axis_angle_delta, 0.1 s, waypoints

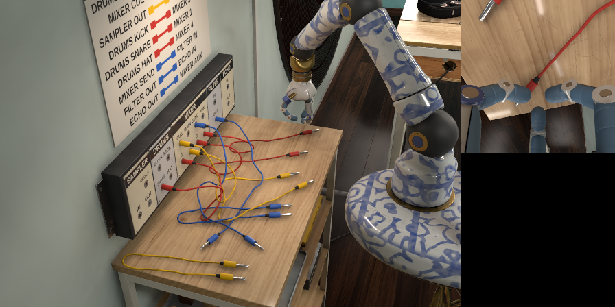R 445 -307 58, -1 0 -100, 72 -70 -1, 20, tips 0 -18 133, 15 9 133, -15 9 132. Base. Camera 90 1079 896, 33 -76 -56, -93 -37 -5

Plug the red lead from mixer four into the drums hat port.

position: 0.8 0.4 -4.6; rotation: -0.06 -0.11 -0.99 1.2; gripper: 2.0; thumb: 0.0 0.0 0.0; index: 0.0 0.0 0.0; middle: 0.0 0.0 0.0
base: 0.0 0.0 0.0
